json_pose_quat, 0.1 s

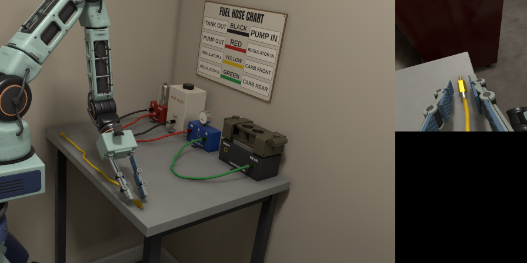R 330 -143 35, 0 -78 -62, -100 0 0, 32. Base. Camera -186 -954 580, 62 71 -34, 77 -62 12
{"arm": {"position": [0.330, -0.143, 0.035], "rotation": [0.308, 0.637, -0.637, 0.306], "gripper": 0.032}, "base": [0.000, 0.000, 0.000]}

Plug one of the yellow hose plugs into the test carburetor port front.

{"arm": {"position": [0.330, -0.143, 0.023], "rotation": [0.306, 0.637, -0.637, 0.307]}}
